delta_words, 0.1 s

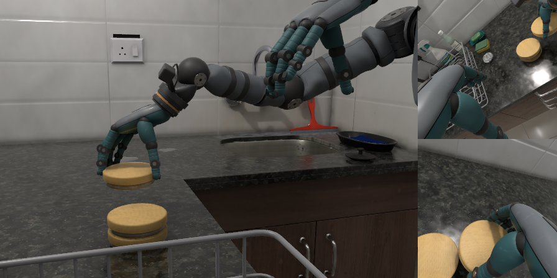R -153 197 708, -9 96 -26, -98 -4 20, 91, tips 15 -10 123, 21 96 126, 3 96 126, -13 94 122, -27 89 109. L 141 31 544, 0 100 0, 96 0 28, 96, tips 15 12 123, 21 -106 124, 4 -106 125, -13 -107 122, -28 -104 102. Camera 299, 0 19 98, 100 0 0

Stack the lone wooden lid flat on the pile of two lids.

R right 13 up 4 near 39 tipnear 1 close 15t499553499i499480502m501468495r501494500l500500500 L right 0 tipaway 0
